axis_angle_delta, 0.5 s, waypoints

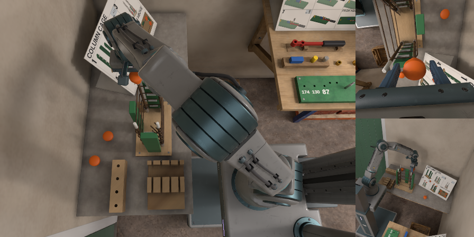R 443 -339 336, 0 0 -100, 100 -2 0, 62. Base. Camera 330 33 1028, -2 -31 -95, -100 3 2

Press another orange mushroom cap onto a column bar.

position: 2.6 1.8 4.3; rotation: 0.36 -0.93 -0.08 0.1
base: 0.0 0.0 0.0
